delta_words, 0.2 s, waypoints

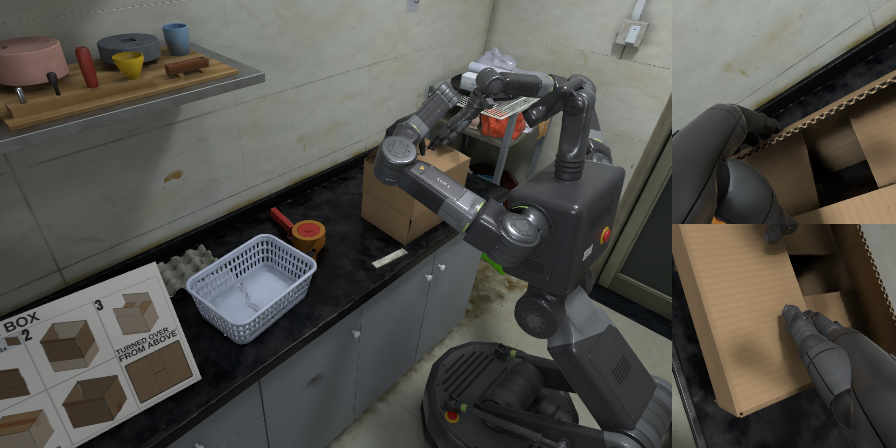R 433 676 1351, 28 96 -5, -95 28 14, 29, tips 56 104 74, 30 143 98, 5 153 102, -18 145 98, -40 123 85. L 239 654 1311, -2 100 2, 78 3 -62, 96, tips 15 12 123, 21 -107 124, 4 -110 124, -12 -110 121, -27 -102 104. Base. Camera 934, 1 60 80, 100 -2 0

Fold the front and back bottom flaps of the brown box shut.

R down 1 away 1 tipaway 0 close 1t499501500i497500499m500500500r500501499l500500500 L right 8 down 32 near 7 tipnear 1 tipright 1 close 4t500500500i500501500m500506502r500505501l498498498 B500500501
